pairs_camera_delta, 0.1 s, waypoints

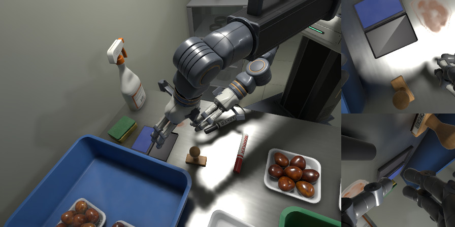R 85 34 613, -74 65 17, -13 11 -99, 12, tips 0 -16 145, 12 15 146, -12 12 146. L 17 39 531, -12 52 85, 76 -50 41, 124, tips 0 71 146, 12 -70 146, -12 -70 147. Camera 545, -18 -65 -74

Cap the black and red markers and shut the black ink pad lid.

R: position x=-2 y=+5 z=-4 rotation rx=+0.3 ry=-0.1 rz=+0.4 grip=+1 thumb thumb_x=+0 thumb_y=+0 thumb_z=+0 index index_x=+0 index_y=+0 index_z=+0 middle middle_x=+0 middle_y=+3 middle_z=+1 | L: position x=-24 y=+16 z=+33 rotation rx=+1.7 ry=-9.6 rz=-9.0 grip=+1 thumb thumb_x=+0 thumb_y=+0 thumb_z=+0 index index_x=+0 index_y=+0 index_z=+0 middle middle_x=+0 middle_y=+1 middle_z=+0
